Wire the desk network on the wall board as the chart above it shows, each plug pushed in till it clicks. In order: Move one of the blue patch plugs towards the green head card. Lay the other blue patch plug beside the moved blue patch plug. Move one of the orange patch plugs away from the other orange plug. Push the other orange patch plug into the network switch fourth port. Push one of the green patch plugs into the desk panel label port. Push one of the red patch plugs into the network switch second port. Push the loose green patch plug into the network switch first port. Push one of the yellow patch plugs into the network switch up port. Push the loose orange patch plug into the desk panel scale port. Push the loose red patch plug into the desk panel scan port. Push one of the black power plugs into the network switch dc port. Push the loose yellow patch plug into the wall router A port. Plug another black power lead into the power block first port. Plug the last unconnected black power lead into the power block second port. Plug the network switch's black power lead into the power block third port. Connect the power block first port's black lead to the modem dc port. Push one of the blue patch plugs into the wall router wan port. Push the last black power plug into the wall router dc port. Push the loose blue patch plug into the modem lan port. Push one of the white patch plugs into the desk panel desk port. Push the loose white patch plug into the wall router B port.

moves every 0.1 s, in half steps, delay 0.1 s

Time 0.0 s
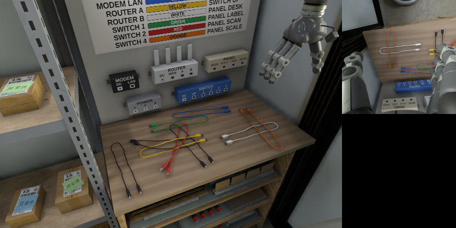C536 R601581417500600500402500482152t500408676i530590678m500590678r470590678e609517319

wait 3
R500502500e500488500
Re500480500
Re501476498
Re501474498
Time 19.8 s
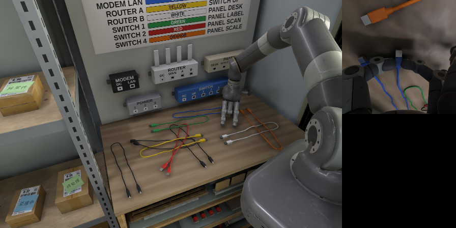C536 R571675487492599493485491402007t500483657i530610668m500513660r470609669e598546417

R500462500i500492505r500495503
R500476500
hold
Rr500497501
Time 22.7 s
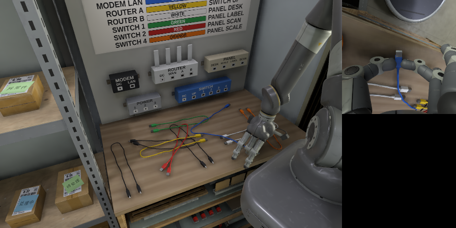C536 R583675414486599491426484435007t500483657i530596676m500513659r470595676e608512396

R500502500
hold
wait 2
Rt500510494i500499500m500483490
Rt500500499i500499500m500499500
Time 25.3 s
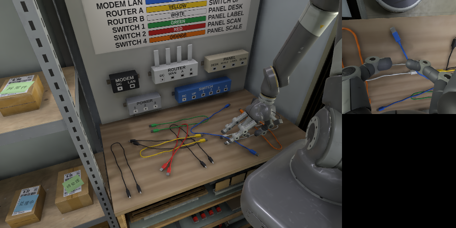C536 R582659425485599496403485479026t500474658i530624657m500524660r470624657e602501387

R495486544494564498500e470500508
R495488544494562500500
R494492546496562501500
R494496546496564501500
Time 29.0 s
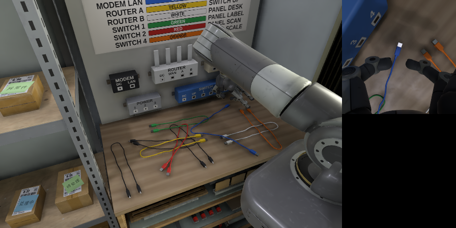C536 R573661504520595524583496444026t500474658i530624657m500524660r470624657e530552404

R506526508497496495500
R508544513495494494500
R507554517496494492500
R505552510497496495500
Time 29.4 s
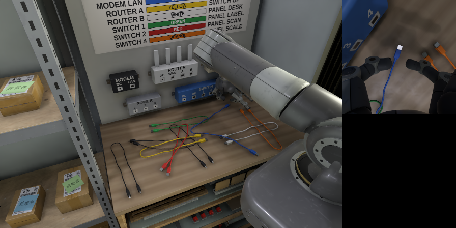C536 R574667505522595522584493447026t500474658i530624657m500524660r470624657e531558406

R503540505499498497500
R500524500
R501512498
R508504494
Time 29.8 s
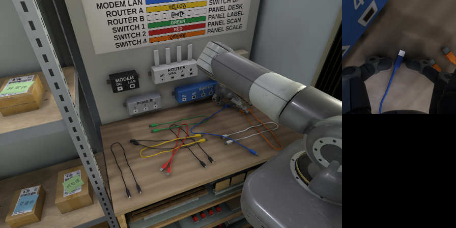C536 R575676507525595521585489448026t500474658i530624657m500524660r470624657e533566408

R516502490
R518502489
R518500489t500499500e497496497
R518500489
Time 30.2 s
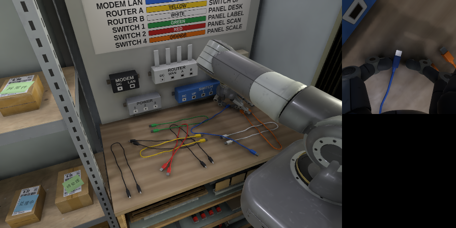C536 R578676505524595521585490448026t500474658i530624657m500524660r470624657e533564408

R518500491
R510500495
hold
R494502505
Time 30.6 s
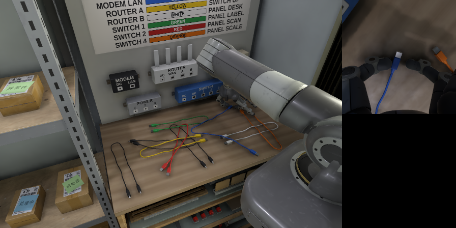C536 R581676503524595521585490448027t500473658i530624657m500524660r470624657e533563408

R489502507
R490504505
R495504503t500500501
hold
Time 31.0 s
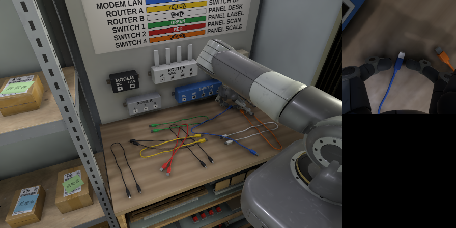C536 R580677504525595521585490448026t500474657i530624657m500524660r470624657e533564408

R500504500t500499502
hold
Rt500498502
Rt500502501m500496500
Rt500504501m500495500
Rm500495500
Rt500504500m500495500
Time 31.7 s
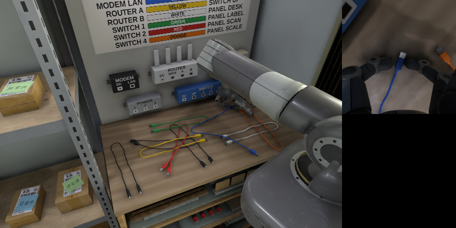C536 R579676505524595522585490448022t500476657i530624657m500521660r470624657e533564408

Rm500495500
Rt500503500m500495500
Rt500503501m500495500
Rt500501499m500495497r500499501
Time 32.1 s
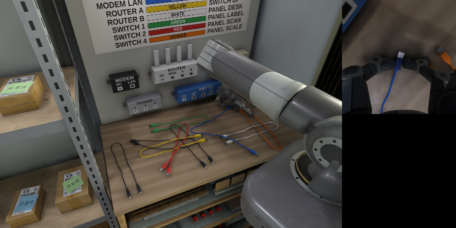C536 R579677505524595521585490448013t500480657i530624657m500516660r470624657e533565408

Rt500509495i500495505m500483490r500495504
Rt500516490i500493506m500473481r500493506
Rt500518489i500493506m500471479r500492506
R501494498t500520489i500490508m500470479r500492506
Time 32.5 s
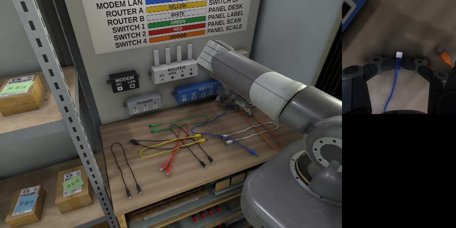C536 R579677505524595521585490448008t500481656i530622660m500513659r470621660e533565408

R501484498i500494505r500492506
R500466500t500517491i500494504m500474483r500492505
R499454502t500513492i500493504m500478486r500492505
R500456500t500510495i500493504m500483490r500492505
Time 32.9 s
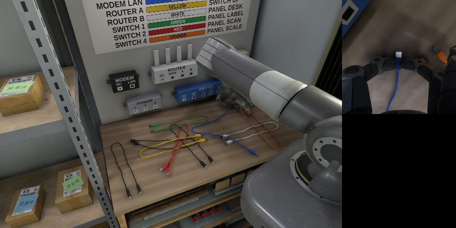C536 R580673504525595521585490448007t500482657i530610669m500513660r470611667e532562407

R500468500t500508496i500494504m500485492r500492505
R500482500i500494503r500492504
Ri500497501r500491504
Ri500501499r500492504
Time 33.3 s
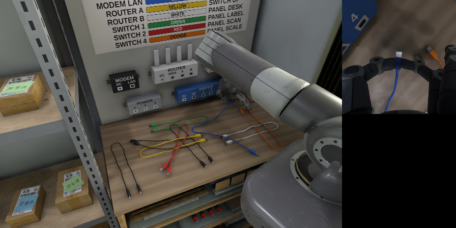C536 R579666504525595521585490448007t500482657i530602674m500513660r470601673e532557406

Rt500509495i500499500
R501500498i500497501r500498501
R504492487500506500500
R506484473498514499500i500496501
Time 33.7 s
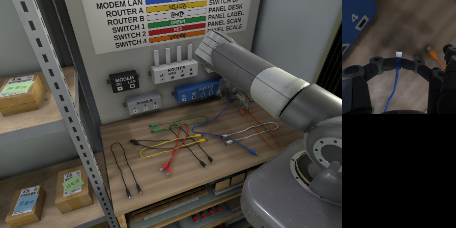C536 R579666504525595521585489448007t500482657i530599675m500513660r470594676e532557406

R512472449496526501500
R516462428496538501500t500510494i500498501m500484490
R521452414496546501500t500512493m500480488
R523452407494548500500t500514491m500477485
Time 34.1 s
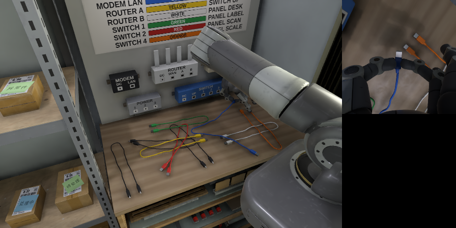C536 R582660493528595515574489433007t500482657i530595676m500513660r470594676e526552401

R524462403493550502500t500516490m500475483
R525476401493552502500t500518489m500472480
R523496398493554502500t500519487m500470477
R524514396492556504500
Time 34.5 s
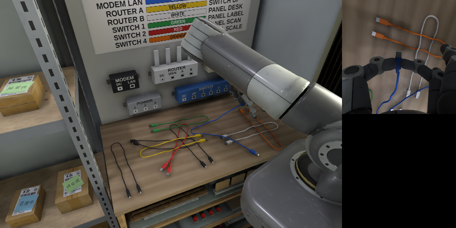C536 R587652472529596501544488411007t500482657i530595676m500513660r470594676e520545394

R526524397492556504500
R528530398492554504500
R526532395492554504500e495518503
R525532399494552505500e498518506
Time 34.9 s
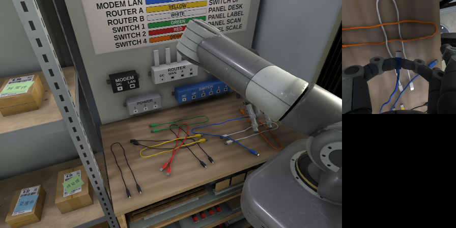C536 R593656448523596486503485401007t500483657i530595676m500513660r470594676e517546392

R521538414496546505500
R517544432497536503500
R511550457497522501500
R505552478499510502500
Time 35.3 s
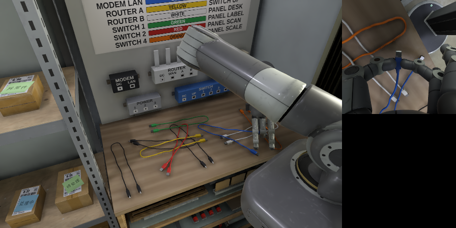C536 R597665429513597478470482406007t500483657i530595676m500513660r470594676e517551393

R502546492t500518488i500499500m500471479
R501536498
R500522500500500500500
R500510500t500515491i500496502m500476484r500496502
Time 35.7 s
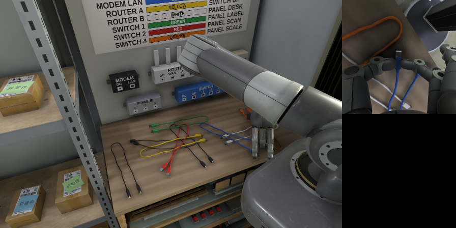C536 R598675426511597477465482408007t500483657i530594676m500513660r470594676e519557396

Rt500512493i500493503m500480488r500493503
Rt500509495i500495502m500484491r500495502
R500502500t500511493i500501500m500481488r500499500
Rt500514492m500478486r500501500
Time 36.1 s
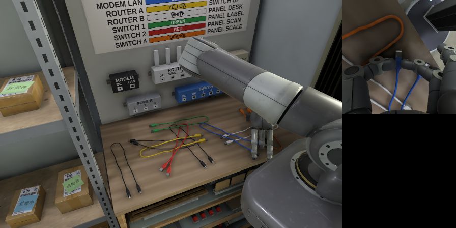C536 R598676426511597477465482408007t500482657i530589679m500513660r470591678e519558397

Rt500516490i500504498m500475483r500502499
Rt500513492i500502499m500479487
Rt500504498i500499500m500492497r500499500
Rt500499500i500498501m500501500
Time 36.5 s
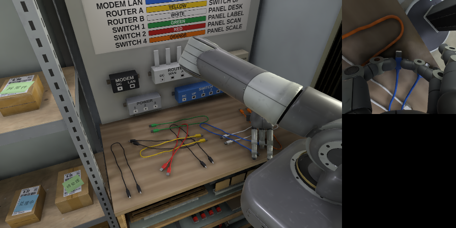C536 R598676426511597477465482408007t500482657i530592677m500513660r470593677e519558397

Rt500498500m500502500
Rt500496500m500503500
Rt500495500m500503499
Rt500494500i500516492m500506499r500511494
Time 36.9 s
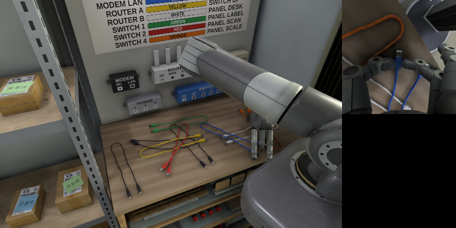C536 R598676426511597477465482408012t500480657i530591678m500516661r470592677e519558397

Rt500498501i500521489m500505500r500518491
Ri500519490m500503500r500524486
Ri500516489r500518489
R500500500i500514489r500512491
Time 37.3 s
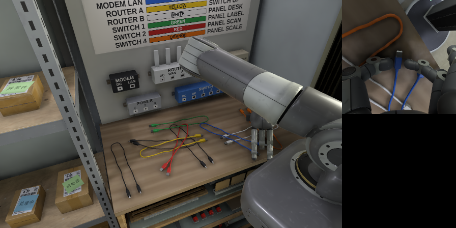C536 R598676426511597477465482408021t500477657i530609669m500521660r470609668e519558397

R500492500i500512491r500509493
R500480500
R500462500r500504497
R499448502500496500500
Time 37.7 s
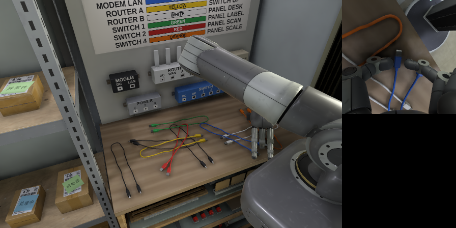C536 R598674426511597477465482408021t500477658i530624658m500521660r470623658e518557396

R500448508500482500500
R502454515499468502500
R503464524501448503500
R503476530501432504500
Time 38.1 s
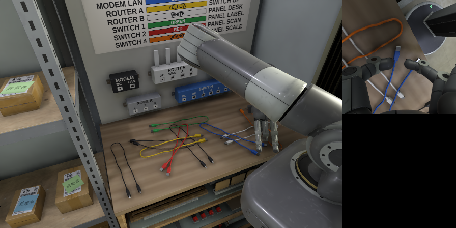C536 R598663428514597479478482404021t500477658i530624657m500521660r470624657e518548393

R502482534501424504500
R503484537501420504500
R503486537499420504500
R503486537499420504500
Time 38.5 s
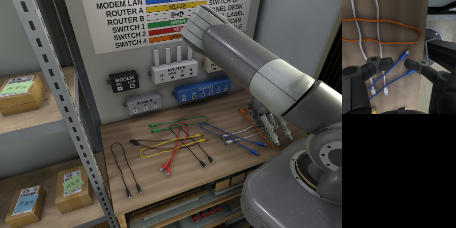C536 R599658435519597489535483408021t500477658i530624657m500521660r470624657e521537391

R505488537498420506500
R505490537498420506500
R503494537499420504500
R501496536497418503500
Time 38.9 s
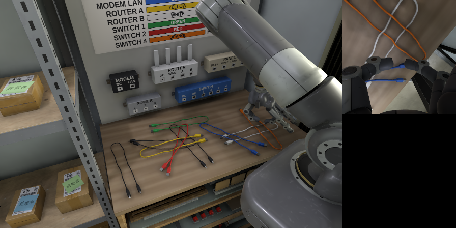C536 R600656444519598500583484447021t500477658i530624657m500521660r470624657e531525392

R503498537495418503500
R505498539495420503500
R503498539496420501500
R501500536496420501500
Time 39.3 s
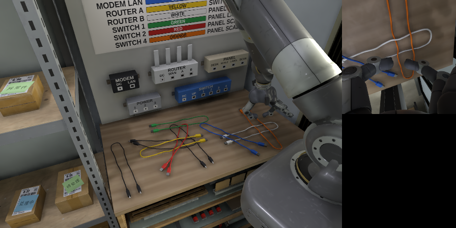C536 R600656453515599507598485508021t500477658i530624657m500521660r470624657e546517395

R501500536496420501500
R505498539496420501500
R503498537496420499500
R501500536496418499500
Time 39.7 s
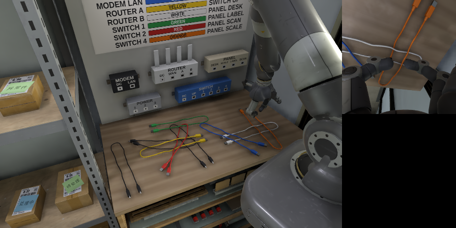C536 R601656461509599510574486566021t500477658i530624657m500521660r470624657e560513398

R503500537497420497500
R505500537497420497500
R501500536497420495500
R501498536499420496500
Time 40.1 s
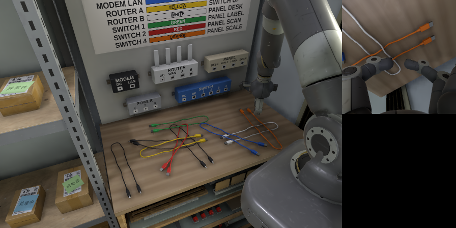C536 R601656470504599511519488597021t500477658i530624657m500521660r470624657e572513401

R501500536499418496500
R505504537501418496500e545516512
R503508537501420496500e545520512
R501508536501420496500e548522513
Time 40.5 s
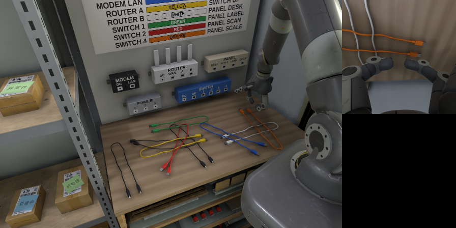C536 R602656478500599512456489589021t500477658i530624657m500521660r470624657e583516404

R503510537503420497500
R503514537505420497500
R503514537505418497500
R504512535505420497500
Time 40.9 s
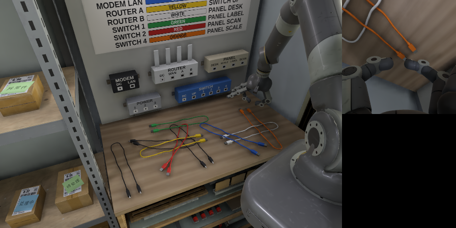C536 R602658486496599512412490546021t500477658i530624657m500521660r470624657e594522407

R503512532505428497500
R502510528506436500500
R502508521504452501500
R502504513502470501500
